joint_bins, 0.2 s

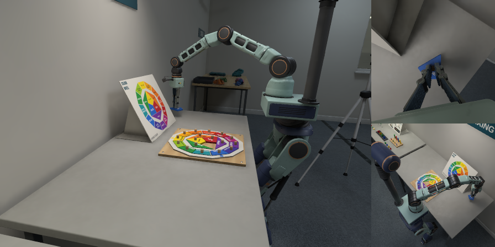R joints 27 60 13 64 -14 57 -54, 630 -223 78, 1 -1 -100, 66 -75 1, 12. Torso joints 376. Base. Camera 259 1293 427, 18 -94 -29, -98 -20 4

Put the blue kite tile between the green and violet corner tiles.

130 107 135 161 122 119 108 0 128 128 128 128
